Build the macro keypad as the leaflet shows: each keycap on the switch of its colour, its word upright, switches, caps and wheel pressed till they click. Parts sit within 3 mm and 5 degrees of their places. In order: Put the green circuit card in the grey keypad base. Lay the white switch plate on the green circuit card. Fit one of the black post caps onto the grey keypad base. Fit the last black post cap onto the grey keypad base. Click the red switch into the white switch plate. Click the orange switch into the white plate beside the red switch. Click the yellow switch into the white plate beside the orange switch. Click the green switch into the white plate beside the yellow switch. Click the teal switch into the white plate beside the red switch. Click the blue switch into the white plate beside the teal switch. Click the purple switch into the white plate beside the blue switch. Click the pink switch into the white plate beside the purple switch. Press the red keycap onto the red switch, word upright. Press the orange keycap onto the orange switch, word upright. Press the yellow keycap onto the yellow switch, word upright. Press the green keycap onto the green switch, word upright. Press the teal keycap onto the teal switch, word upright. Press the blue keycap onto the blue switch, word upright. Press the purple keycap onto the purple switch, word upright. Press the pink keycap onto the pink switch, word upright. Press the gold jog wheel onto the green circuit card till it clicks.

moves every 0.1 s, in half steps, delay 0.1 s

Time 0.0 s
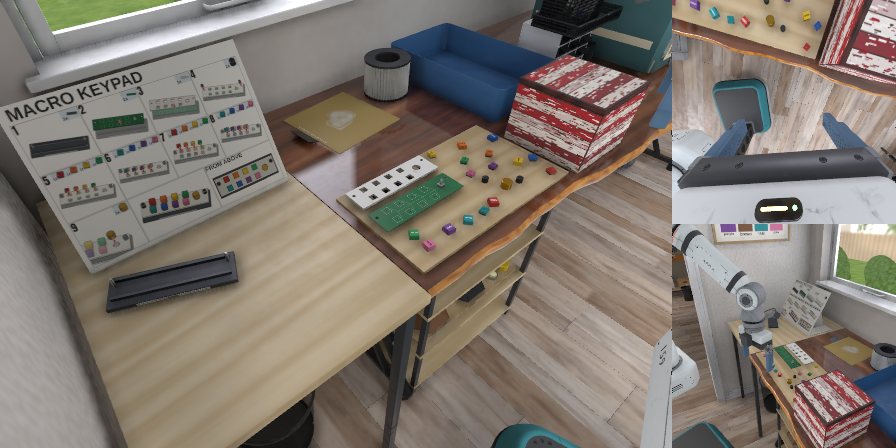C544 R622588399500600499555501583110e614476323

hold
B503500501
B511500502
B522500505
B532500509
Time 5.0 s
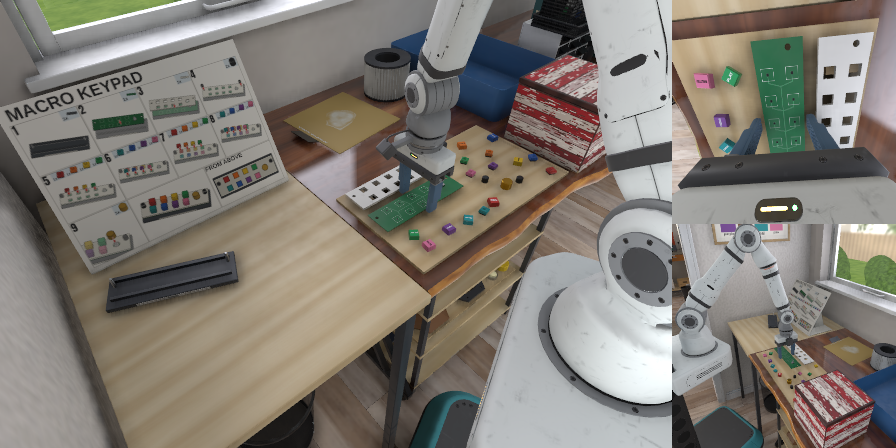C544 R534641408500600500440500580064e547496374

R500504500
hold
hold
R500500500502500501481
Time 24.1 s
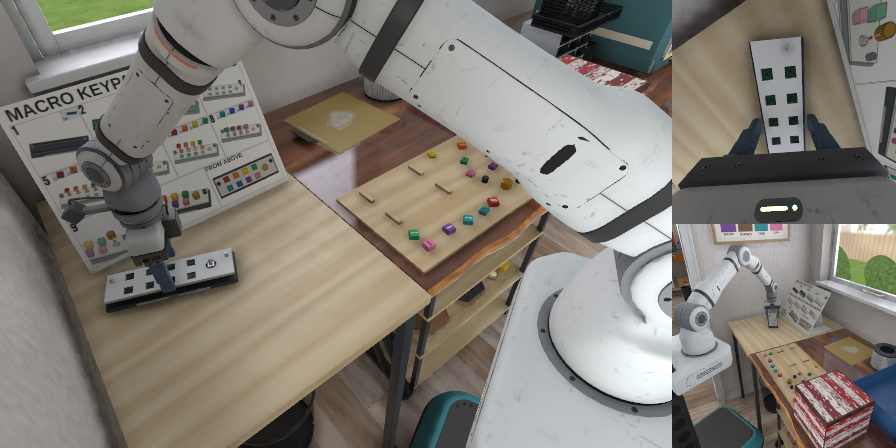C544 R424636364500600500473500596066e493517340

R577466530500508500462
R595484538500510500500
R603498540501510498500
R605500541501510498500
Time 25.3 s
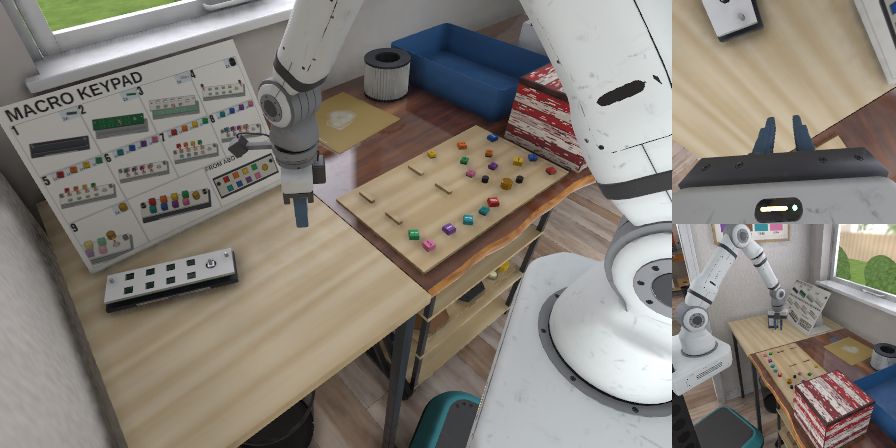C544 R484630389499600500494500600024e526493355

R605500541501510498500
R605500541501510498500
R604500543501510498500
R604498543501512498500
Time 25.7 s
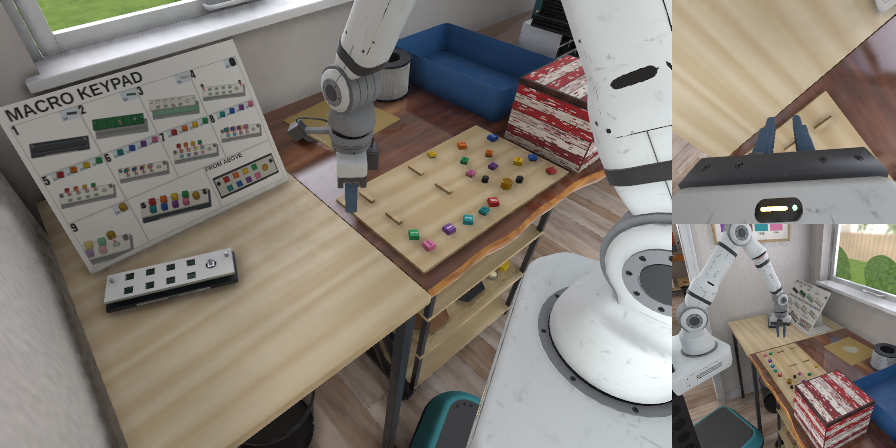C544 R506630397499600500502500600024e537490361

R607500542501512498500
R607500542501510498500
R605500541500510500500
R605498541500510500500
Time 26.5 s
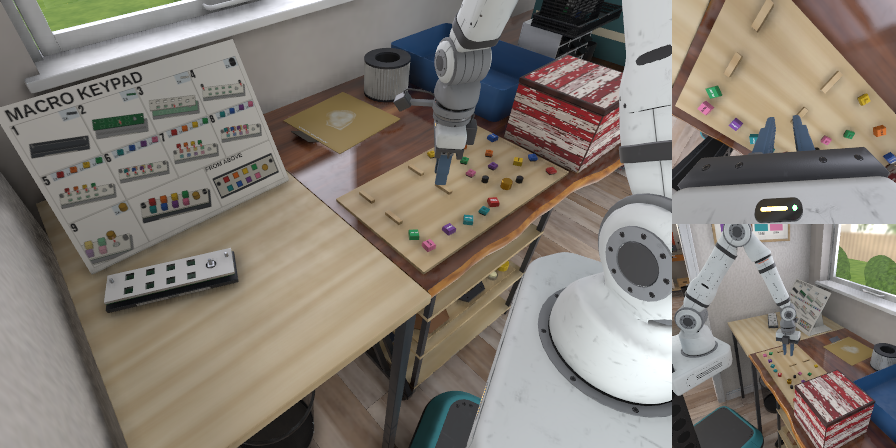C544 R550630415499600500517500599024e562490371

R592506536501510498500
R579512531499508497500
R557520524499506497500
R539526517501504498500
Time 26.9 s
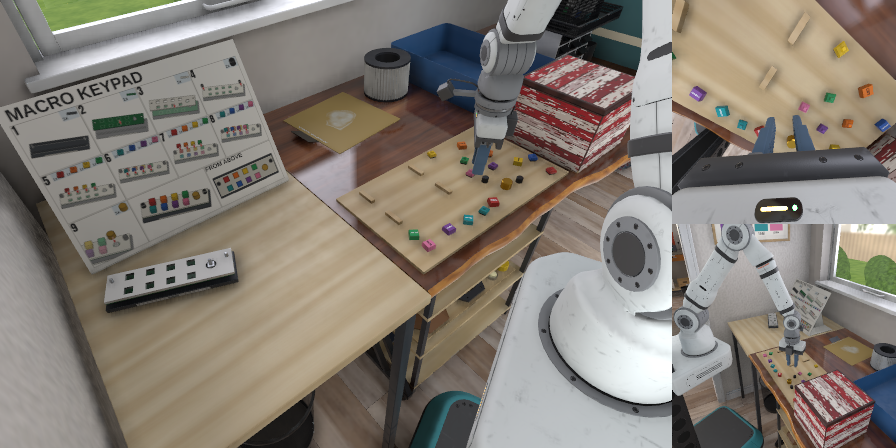C544 R568632422500600500523500597024e571493375

R520526509
R509518505
R500510500500500500500
hold
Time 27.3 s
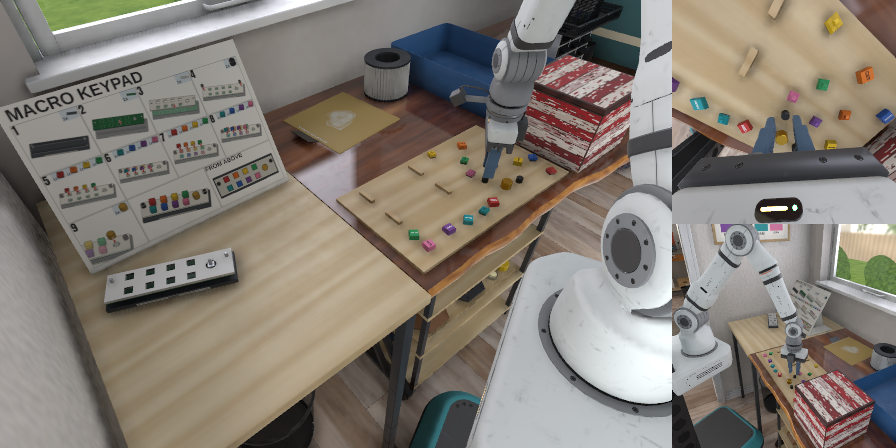C544 R572637424500600500525500597024e572495379

hold
hold
hold
R499508502
R498518504
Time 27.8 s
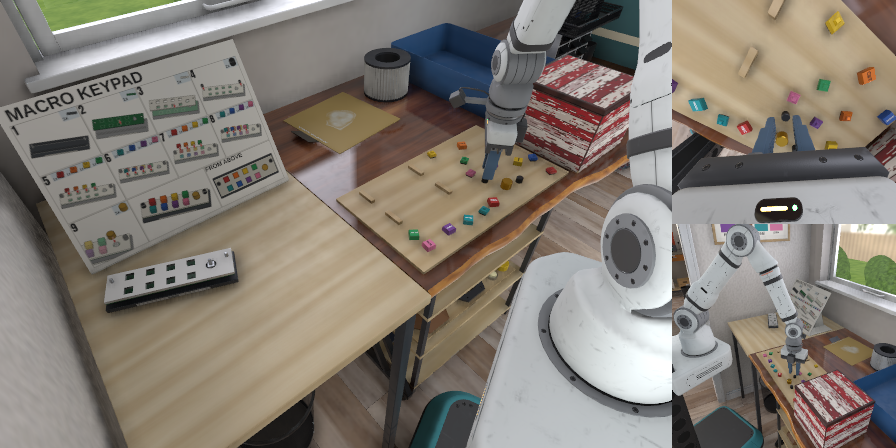C544 R571637424500600500525500597024e572496379

R498522504
R499520502
R499512502
R500508500
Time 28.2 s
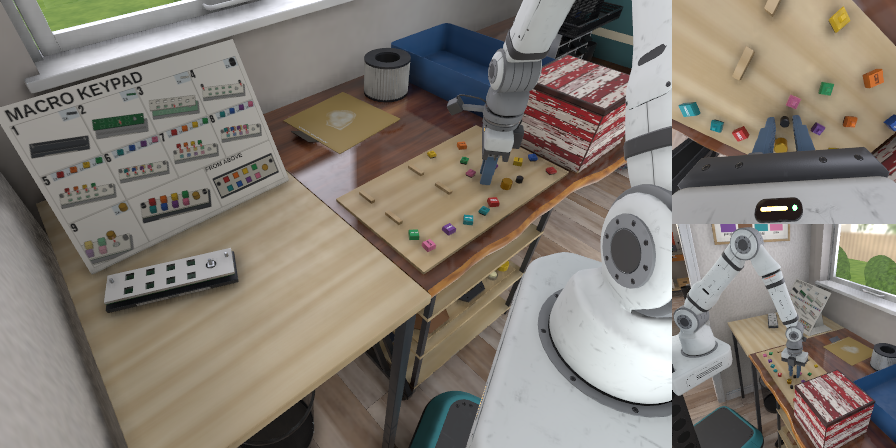C544 R571641424500600500525500597024e572499382

R500504500
hold
hold
R500500500500500500476
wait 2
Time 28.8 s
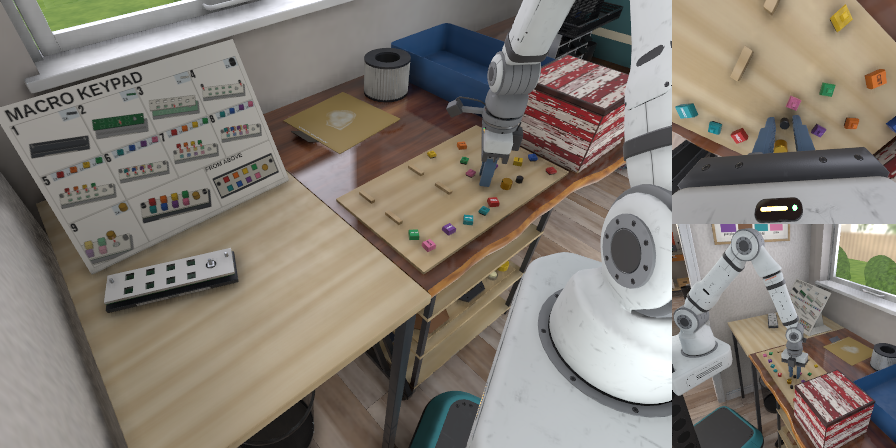C544 R571642424500600500525500597024e572499383

hold
hold
hold
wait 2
R500482500
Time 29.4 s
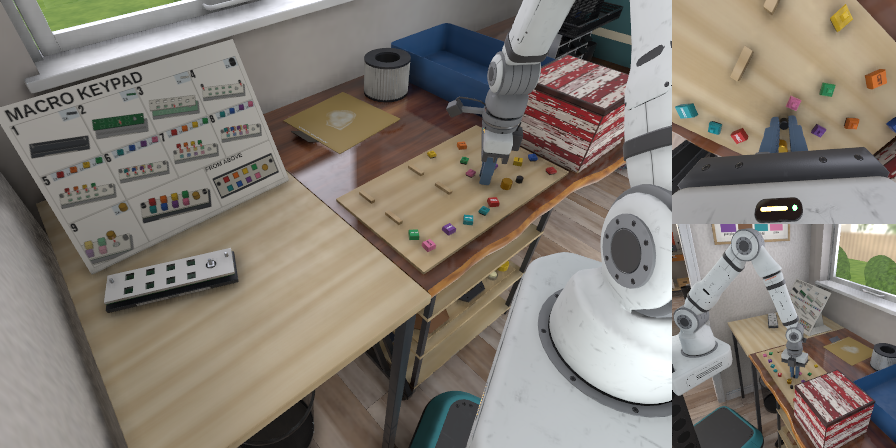C544 R571642424500600500525500597013e572499383

R496466498
R480450491500498500500
R459446483500494500500
R431458472500490500500
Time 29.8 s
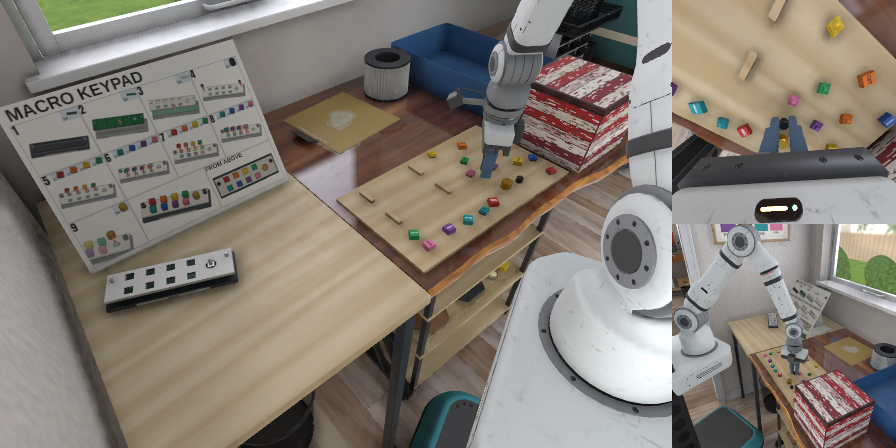C544 R568634423500600501524500597013e570493375

R408478464500488500500
R397494460497488501500
R395500459499488502500
R396500457499488502500
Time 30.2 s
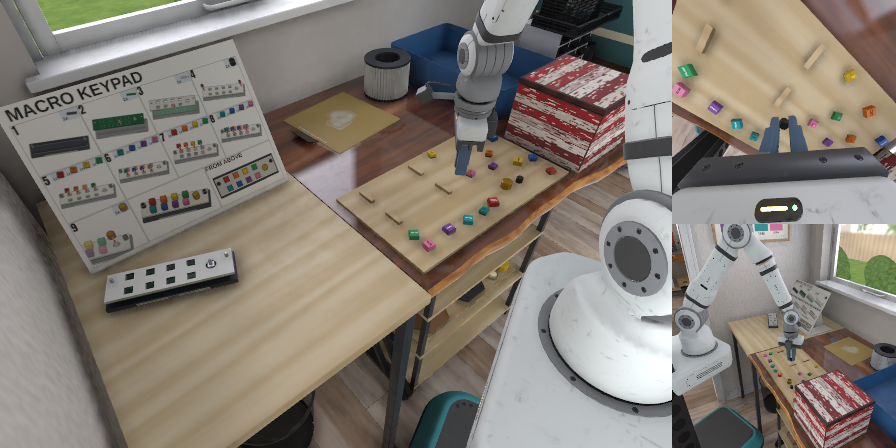C544 R550630416500600500515500599013e558490370

R393500458499488502500
R393500458499488502500
R395500459499488502500
R395500459499486502500
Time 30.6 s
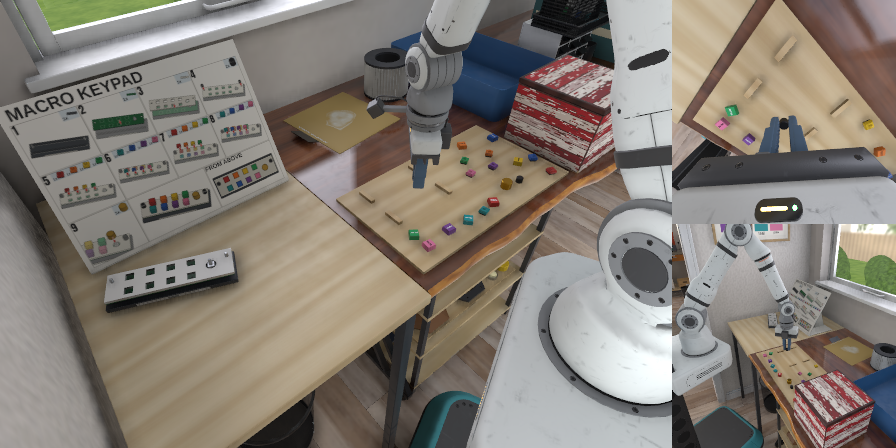C544 R528630407500600500507500600013e546489365

R395500459499486502500
R395500459500488500500
R395500459500488500500
R395500459499488502500
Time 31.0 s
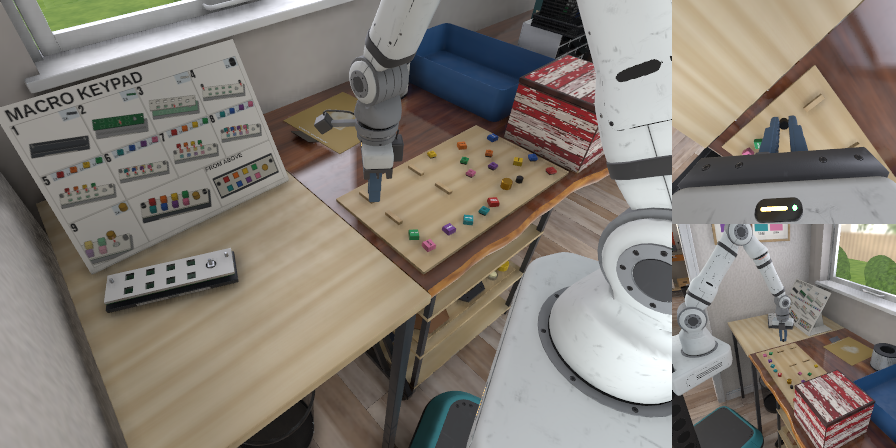C544 R506630398501600500497500600013e534491359

R395500459499488502500
R396500457499488502500
R396500457499488502500
R397498460499488502500
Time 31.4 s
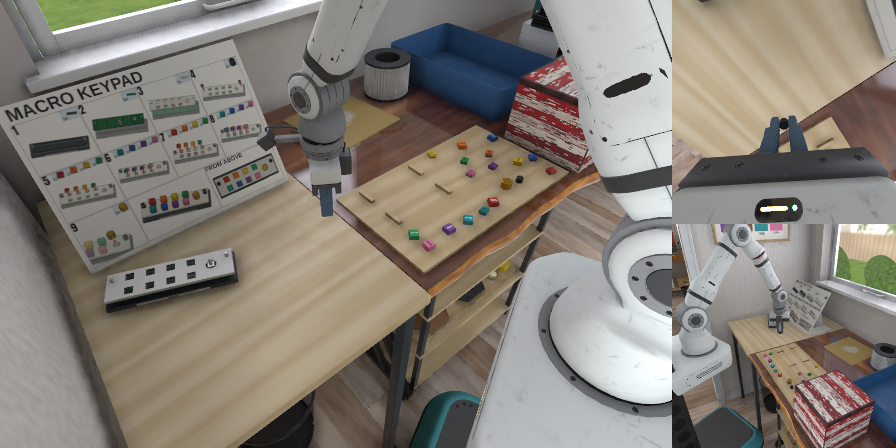C544 R484630389500600500488500599013e523494354

R397498460499488502500
R397500460499488502500
R401502460500488500500
R410502465500490500500
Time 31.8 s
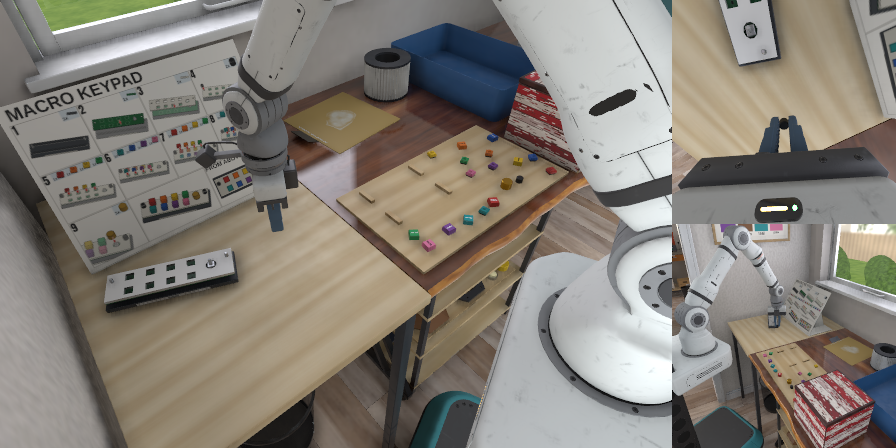C544 R462630381500600500480500598013e512500348

R423504470499490502500
R440508476
R453512481499496502500
R473514487
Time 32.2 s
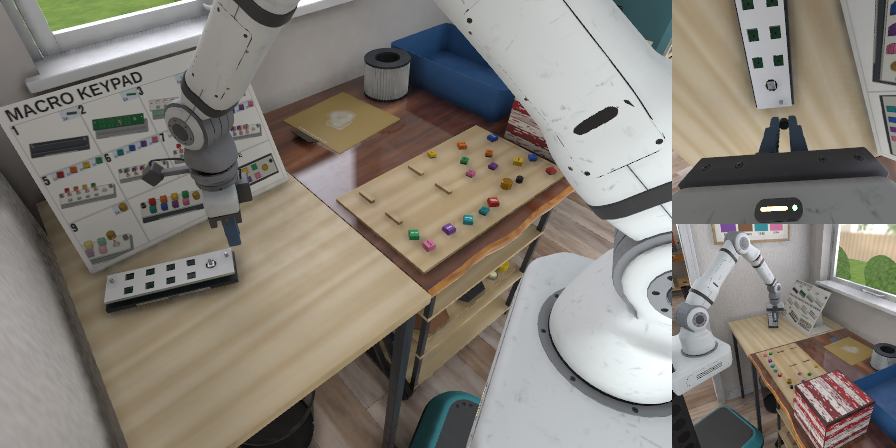C544 R448632375500600500474500597013e505505346

R488514493
R498508499502500501500
R499502502
hold
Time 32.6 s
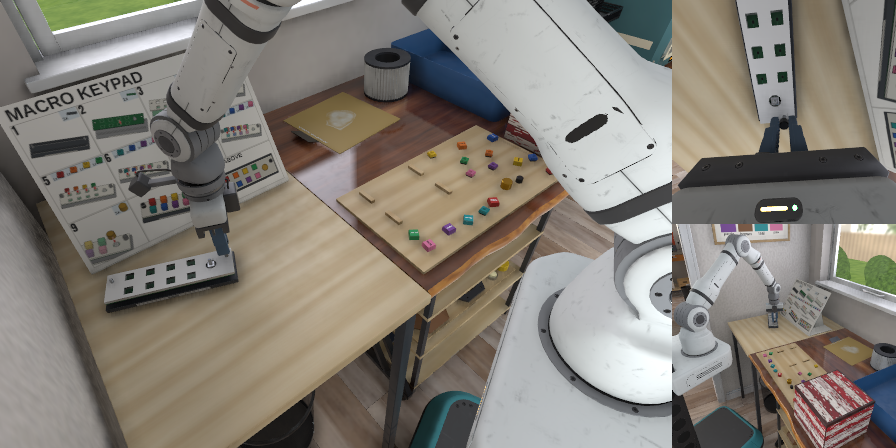C544 R445634373500600500473500596013e503507345

hold
hold
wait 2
R500504500
R501508498
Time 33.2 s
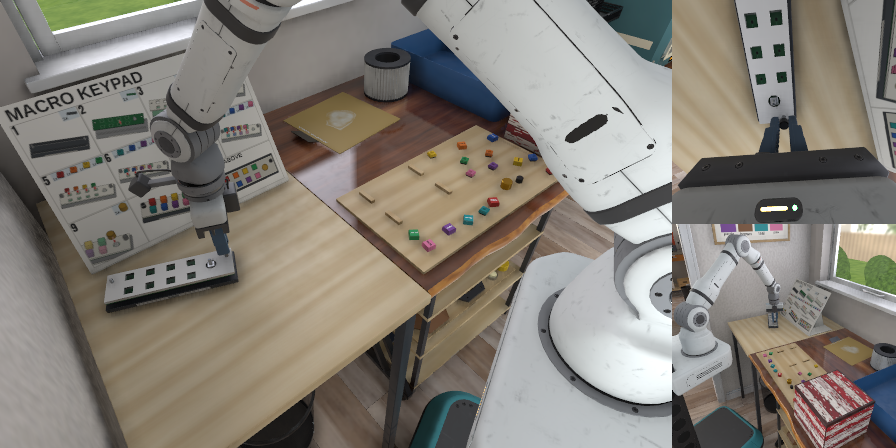C544 R445634374500600500473500596013e503507346

R500510500
R500508500
R500508500
R500510500
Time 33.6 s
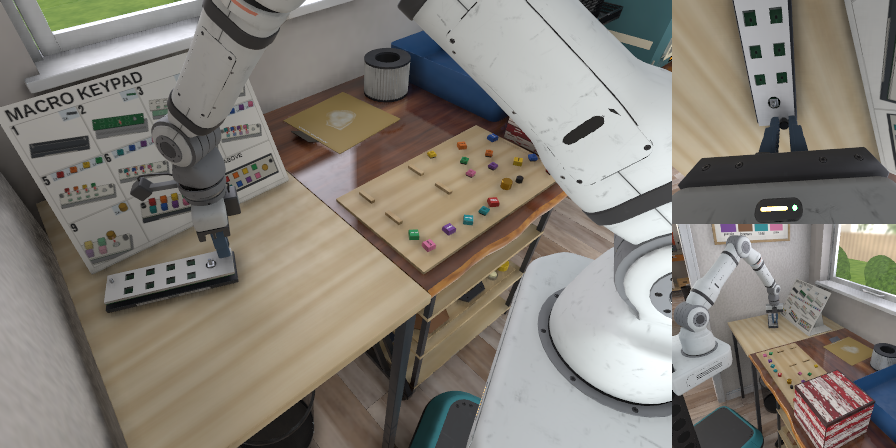C544 R445636373500600500473500596013e502508346

R500510500
R500510500
R500508500
R500510500
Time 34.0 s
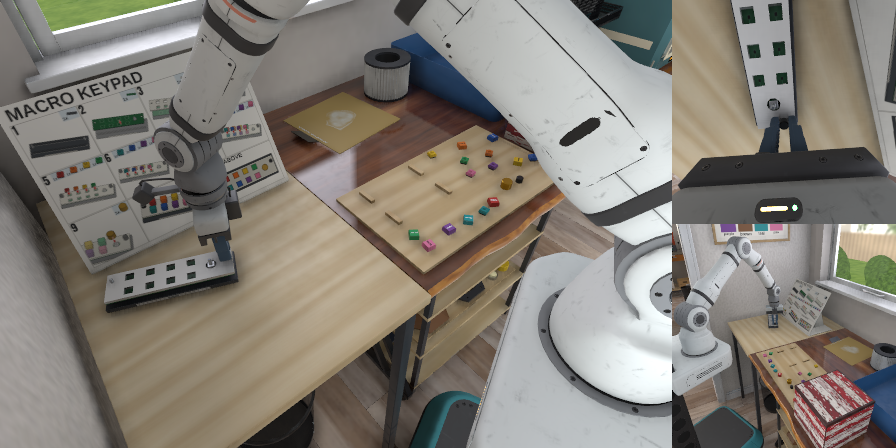C544 R445638373500600500473500596013e501509346

R500514500
R500516500
R500516500
hold
hold
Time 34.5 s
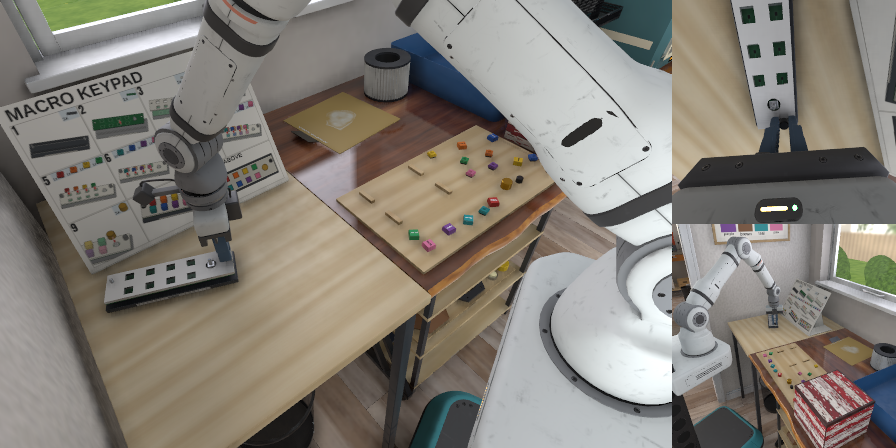C544 R445638373500600500473499596013e501510346

R500506500
R500498500
R500496500
hold
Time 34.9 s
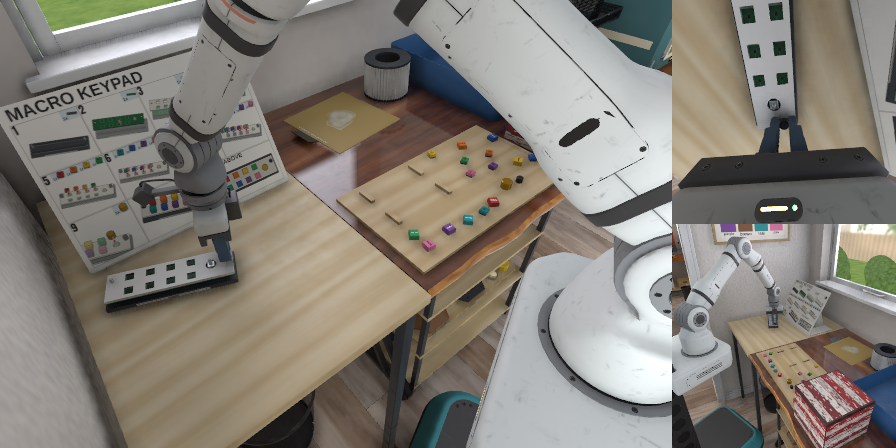C544 R445638373500600500473500596013e501509346

hold
R500496500500500500510
R500496500500500500505
hold
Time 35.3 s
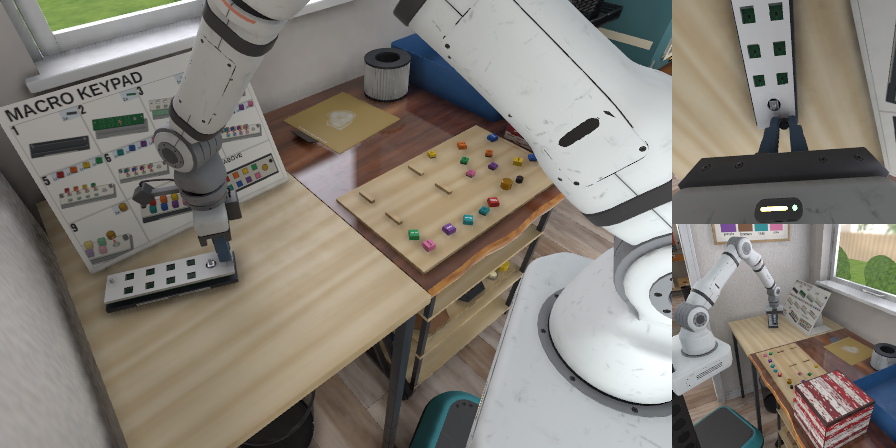C544 R445638373500600500473500596022e501509346

hold
hold
hold
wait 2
R502482501
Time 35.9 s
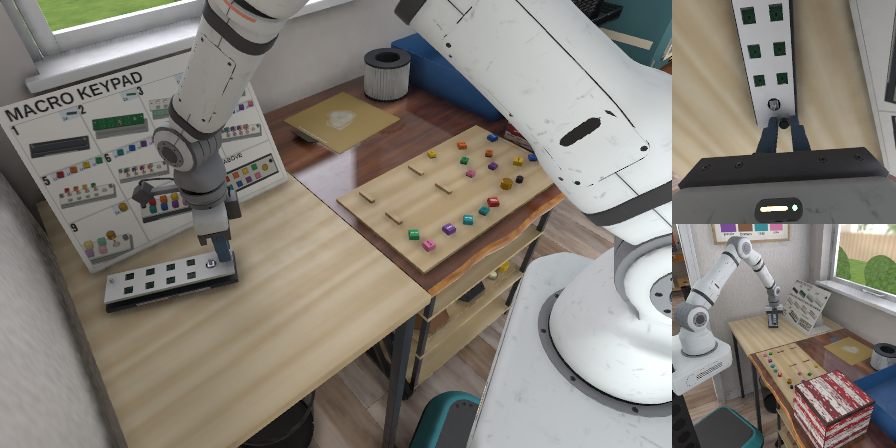C544 R445638373500600500473500596018e502509346

R508466502500500500506
R533462511
R564470521
R590482531
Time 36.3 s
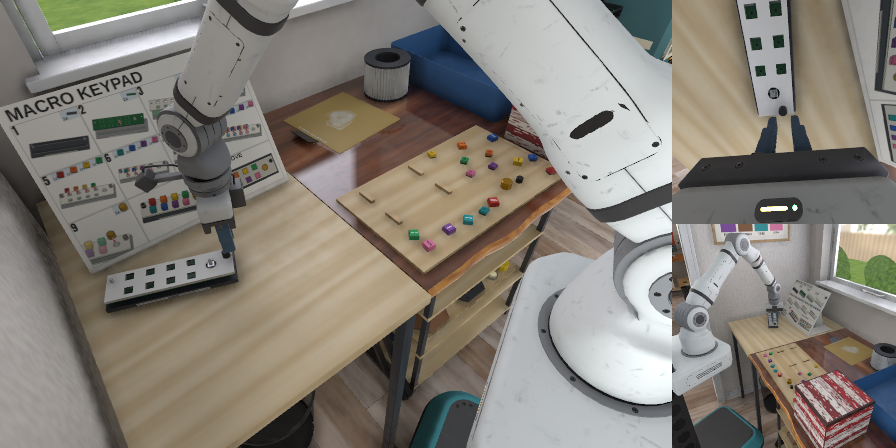C544 R451631376500600500473500596024e508503346

R604492536
R608500536
R607500538
R607500538
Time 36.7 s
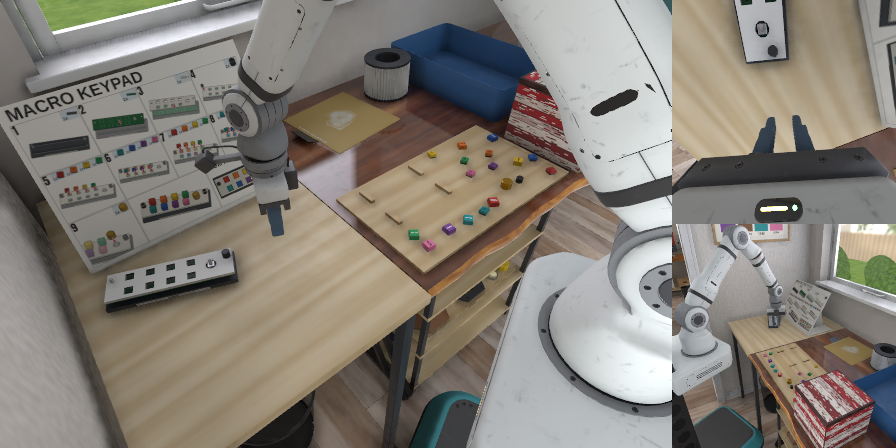C544 R473630383499600500473500596024e519496351

R608500536
R608500536
R609500539
R609500539
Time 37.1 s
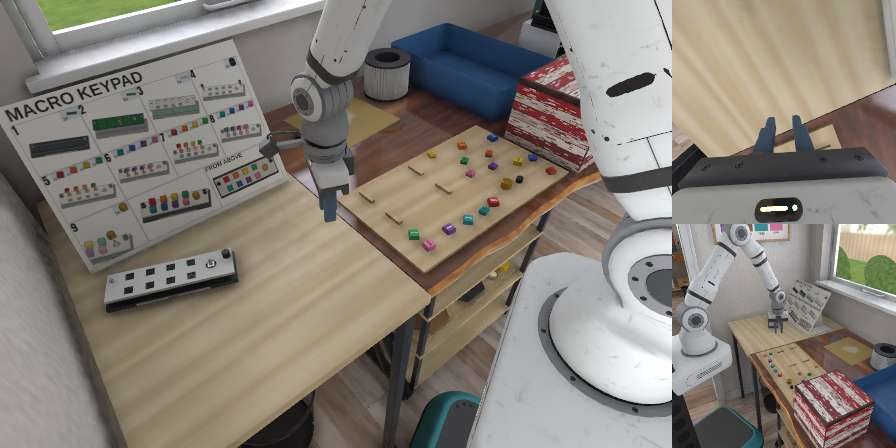C544 R496630391499600500473500596024e530491356

R607500538
R608500536
R610500537
R610500537501500498500
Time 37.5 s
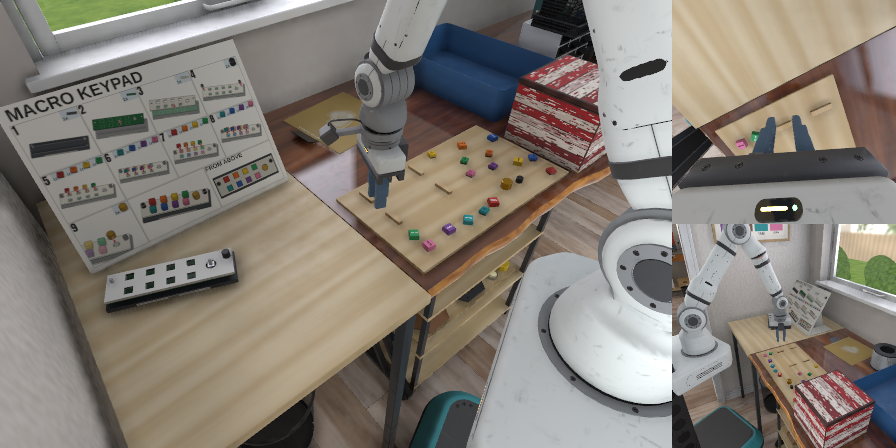C544 R518630399499600499473500596024e542489361

R607500538
R607500538
R609500539
R609500539
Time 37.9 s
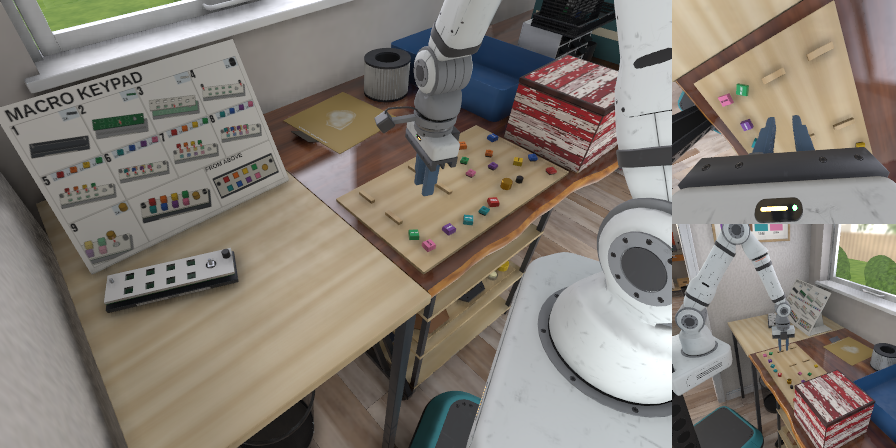C544 R541630407499600500473500596024e555488366

R609500539
R609500539
R609500539
R607500538
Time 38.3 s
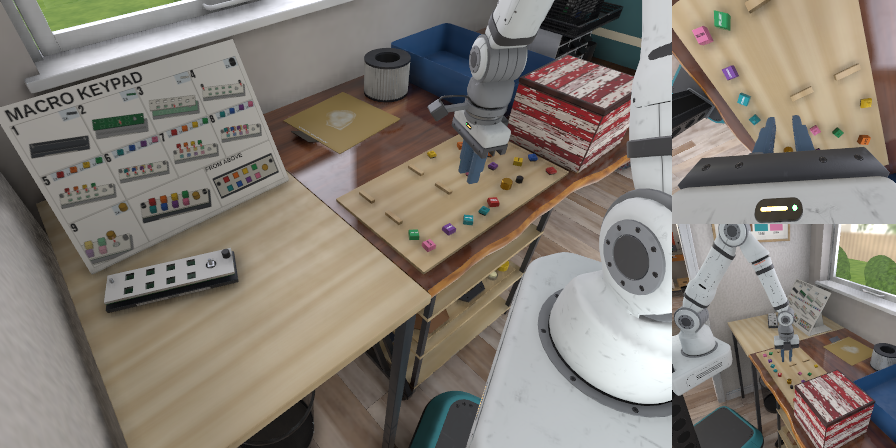C544 R563630414499600500473500596024e568489370

R604502536502500496500
R594506533
R581510530
R562520524
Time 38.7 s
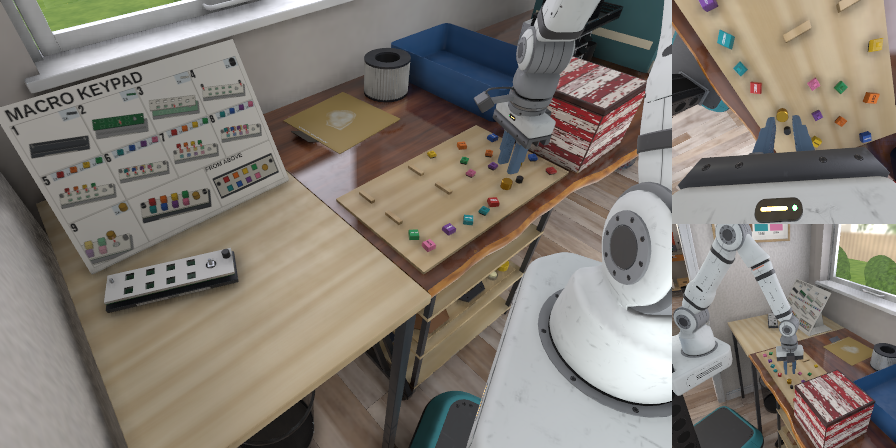C544 R583631421499600500473500596024e579492374

R542526516
R521526507
R510518503
R502510501
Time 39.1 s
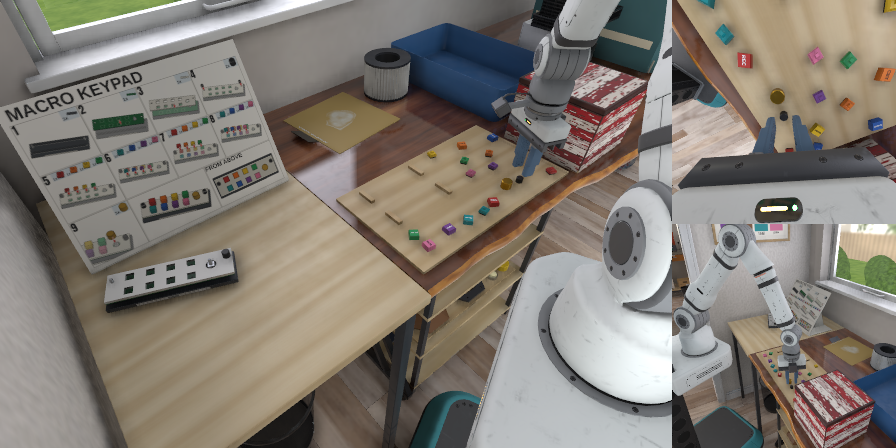C544 R589636423500600500473500596024e583495378

hold
hold
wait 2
R498508499
R498516499
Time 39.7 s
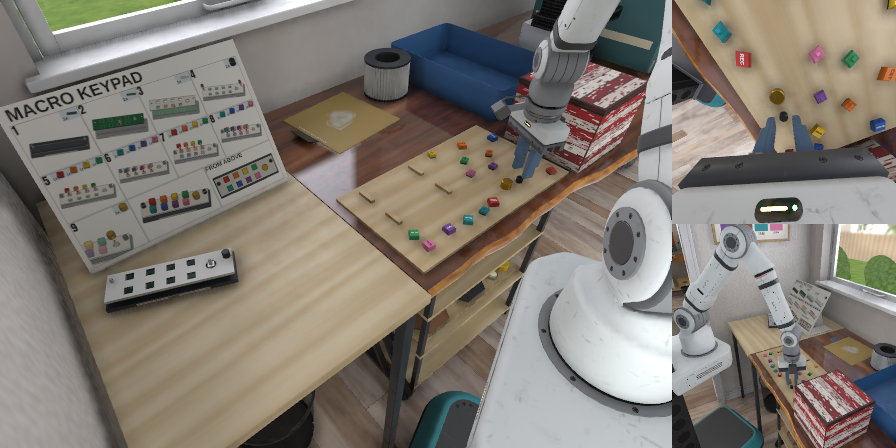C544 R589637423500600500473500596024e582496379

R498522499
R500520500
R500514500
R500508500
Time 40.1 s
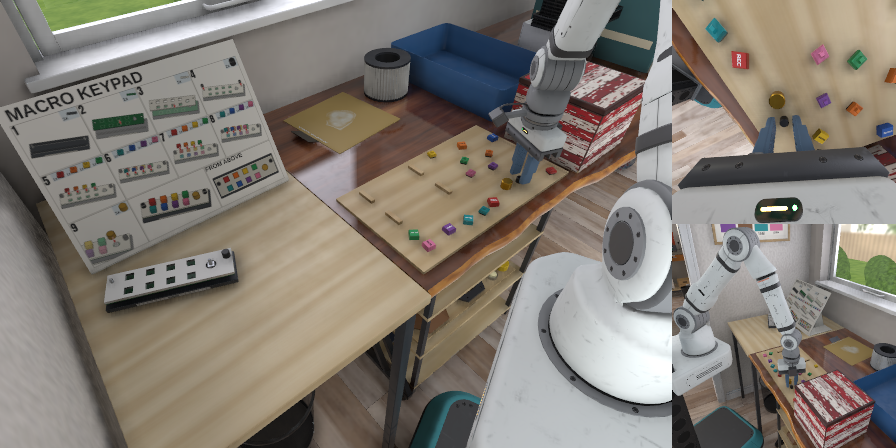C544 R589641423500600500473500596024e583498381

hold
hold
R500500500500500500476
hold
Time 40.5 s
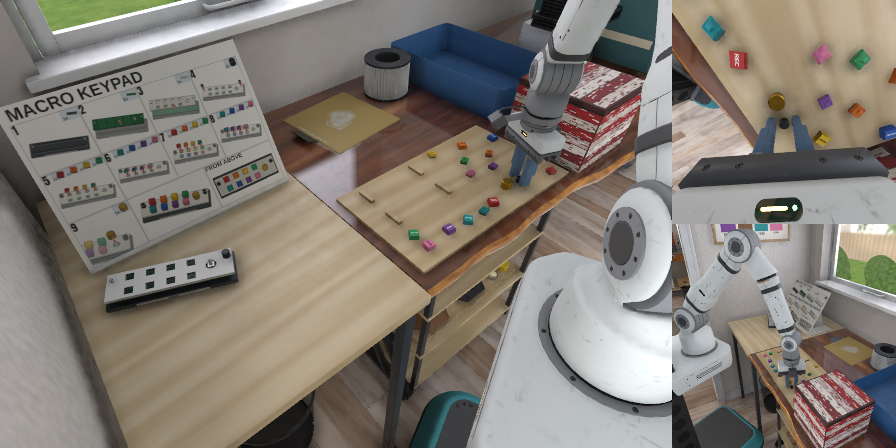C544 R589642423500600500473500596024e583499382

hold
hold
hold
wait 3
R500482500
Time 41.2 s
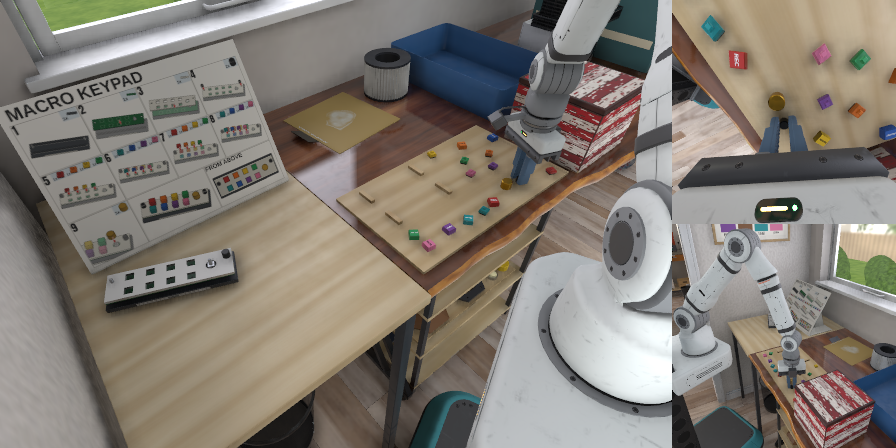C544 R589642423500600500473500596013e583499382

R496464498
R478448490
R454446484
R424460477
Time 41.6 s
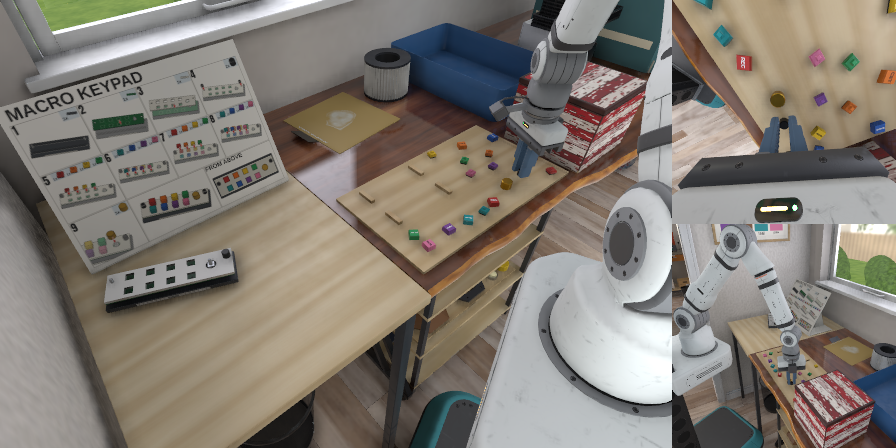C544 R586634422500600501473499596013e579492375

R401482469
R392496464
R390500463
R390500463499500502500
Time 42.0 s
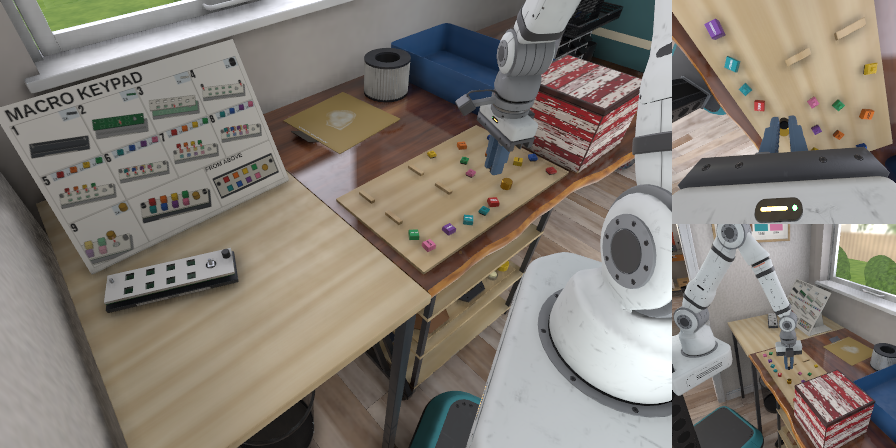C544 R566630415501600500473500596013e567489370

R389500465
R389500465
R389500465
R389500465
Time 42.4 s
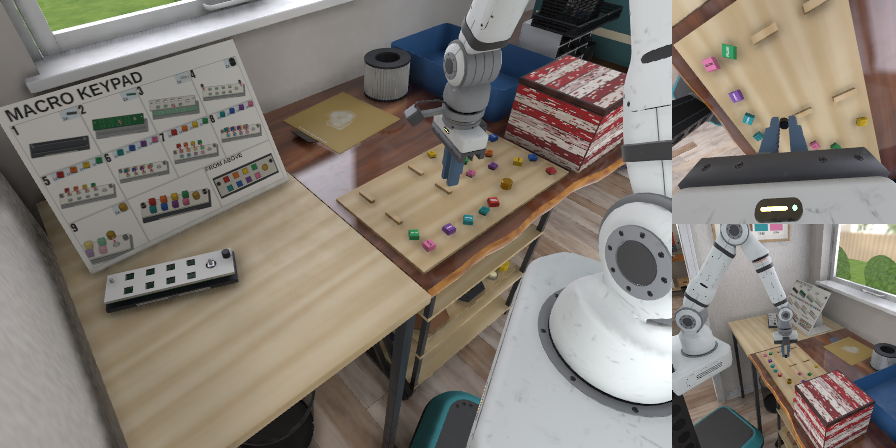C544 R543630408501600500473500596013e554488366

R389500465
R390500463498500504500
R390500463
R389500465
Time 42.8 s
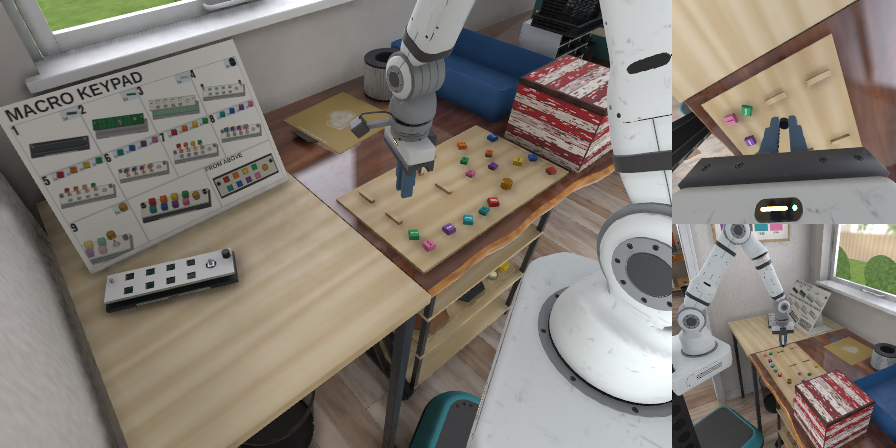C544 R520630400500600500473500596013e542489361

R389500465
R389500465
R389500465
R389500465
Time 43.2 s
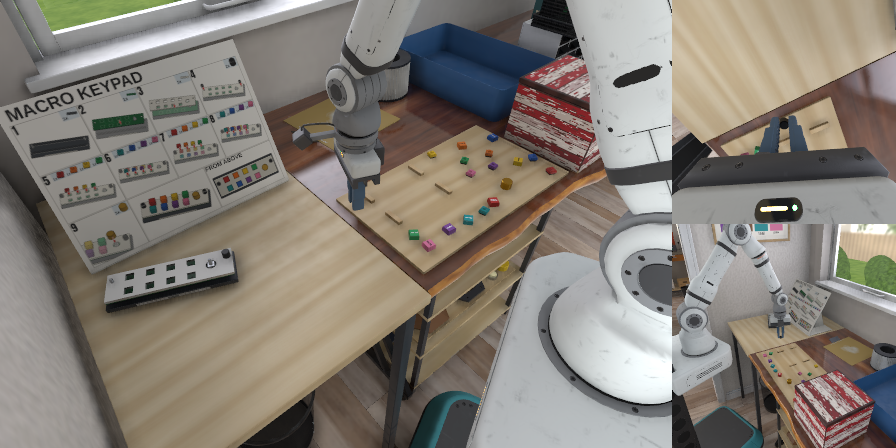C544 R497630393501600500473500596013e529492356

R389500465
R391500466
R389500465
R390500463
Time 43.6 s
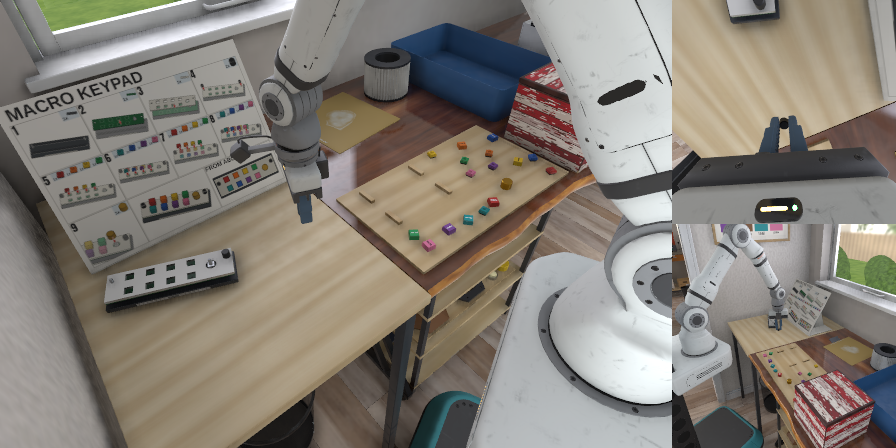C544 R474630385501600500473500596013e518497351

R392500464
R391498466
R391498466
R392500464
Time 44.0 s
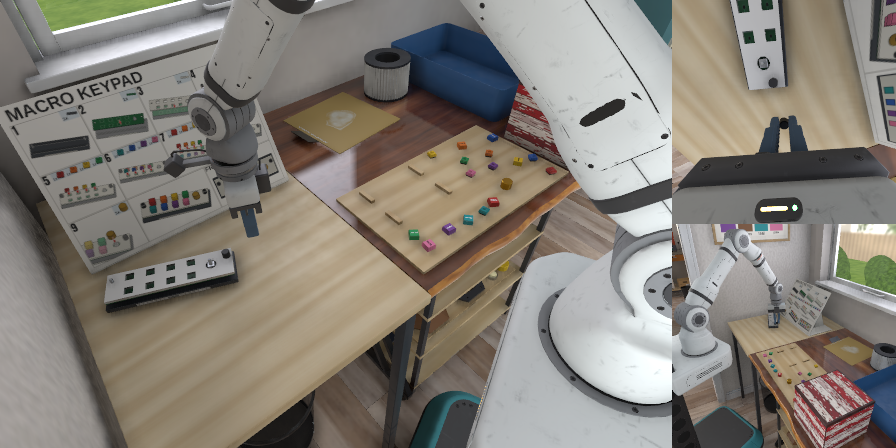C544 R451630378501600500473500596013e506504347

R392500464
R390498463
R392498464
R394500465
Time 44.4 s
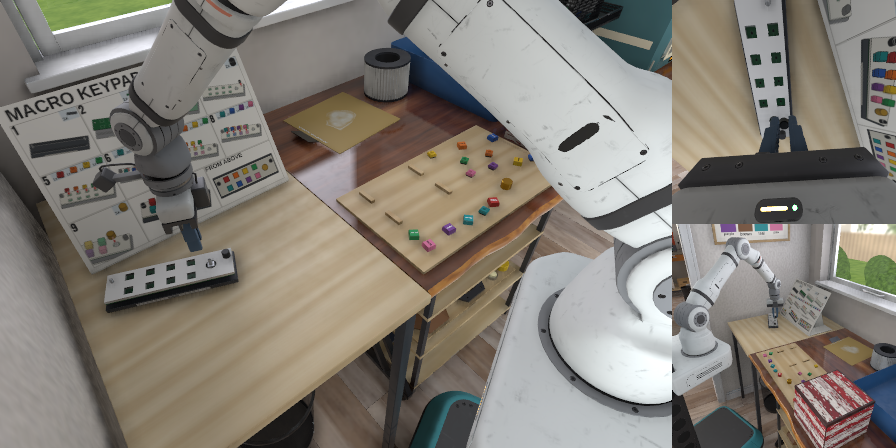C544 R429630370501600500473500596013e495515342

R396500466
R405502469
R417504473
R435508478
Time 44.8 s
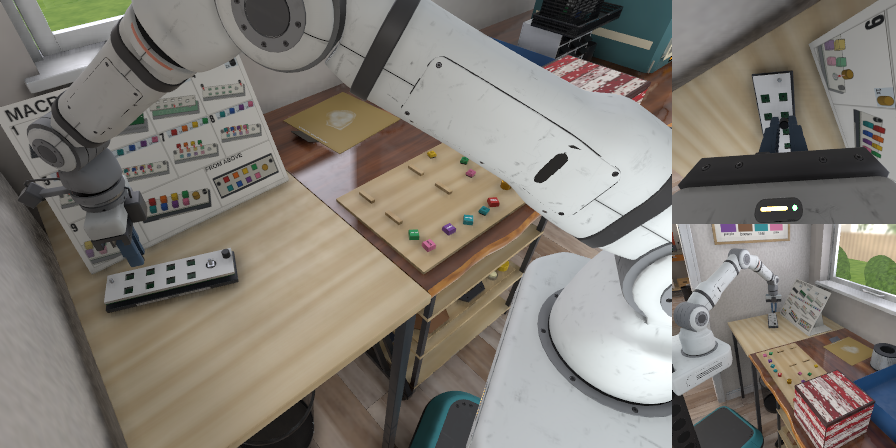C544 R408630363501600500473500596013e485529338

R450512484
R471516491
R487514495499500502500
R496508498
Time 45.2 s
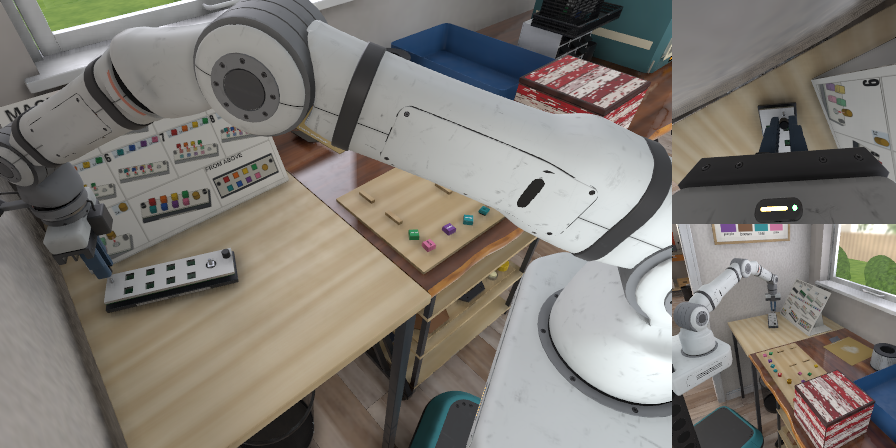C544 R399633361500600500473500596013e482538337

hold
hold
hold
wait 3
R500504500
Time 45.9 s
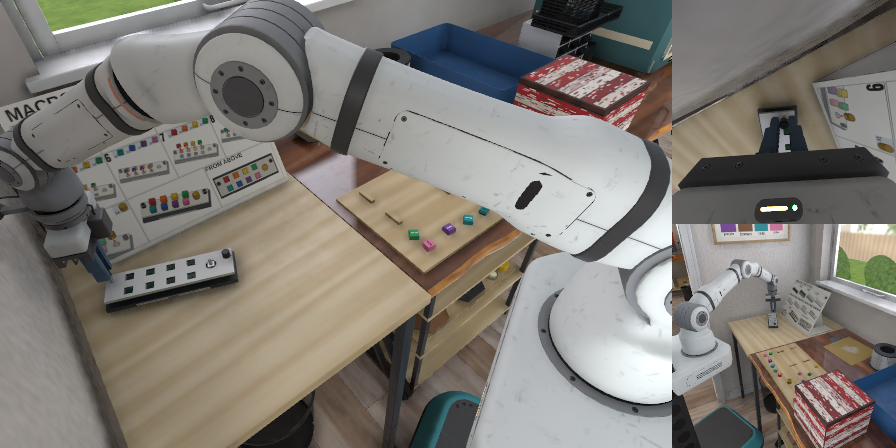C544 R398634360500600500473500596013e482538337

R500508500
R500510500
R500508500
R500508500
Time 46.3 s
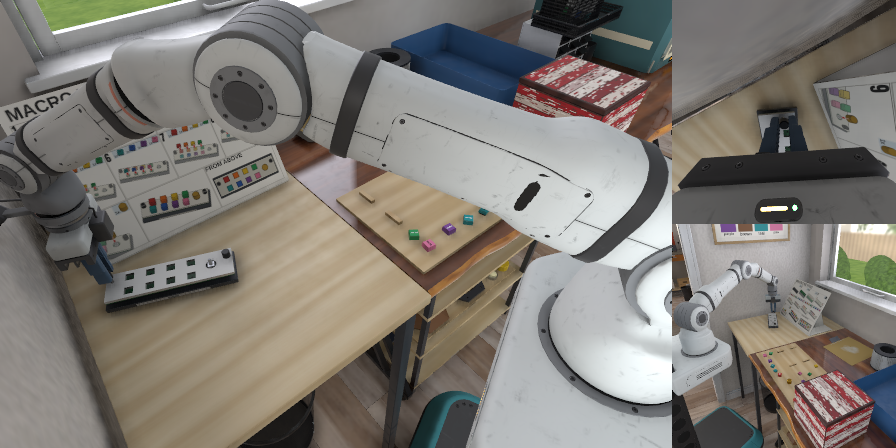C544 R398636360500600500473500596013e481540337

R500510500
R500510500
R500510500
R500510500
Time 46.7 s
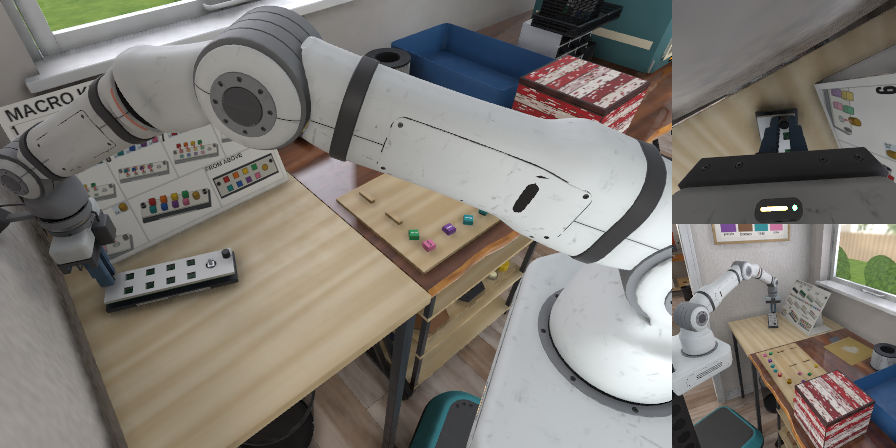C544 R398638361500600500473500596013e481541338

R500510500
R500514500
R500516500
R498516499
